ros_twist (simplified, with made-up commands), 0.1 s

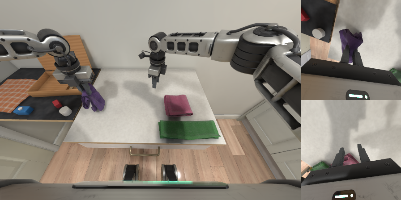R 529 -29 195, 0 1 -100, 94 -34 0, 40. L 424 289 236, 0 5 -100, 14 -99 -5, 11. Base. Head 0 52. Camera 115 0 572, 62 0 -79, 0 -100 0

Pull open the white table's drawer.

right_twist: {linear: {x: 0.000, y: 0.000, z: 0.000}, angular: {x: 0.00, y: 0.00, z: 0.00}}
right_gripper: {position: 0.040}
left_twist: {linear: {x: -0.056, y: -0.064, z: 0.085}, angular: {x: -0.11, y: 0.00, z: 0.00}}
left_gripper: {position: 0.006}
cmd_vel: {linear: {x: 0.000, y: 0.000}, angular: {z: 0.00}}
head: {pan: 0.00, tilt: 0.00}
